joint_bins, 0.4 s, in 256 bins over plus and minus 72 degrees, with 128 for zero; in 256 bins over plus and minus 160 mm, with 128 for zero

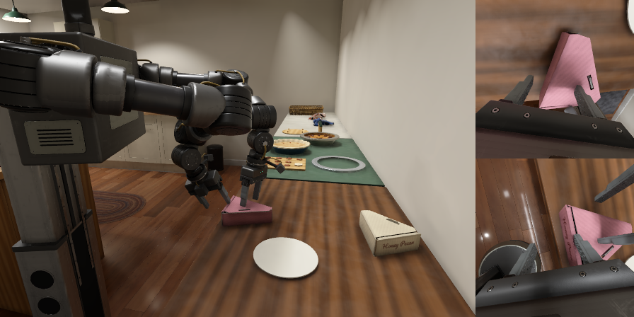R joints 79 -16 -116 108 -71 -46 138, 366 102 914, 40 28 -87, 90 -30 32, 73. L joints 87 12 -113 88 -66 8 -47, 481 98 921, -17 -4 -98, -55 -83 13, 81. Torso joints 845. Base. Camera 404 -761 1320, 4 96 -28, 100 -5 -2

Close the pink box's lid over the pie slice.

128 128 128 128 128 128 128 169 127 128 128 127 128 128 127 186 128 128 128 128
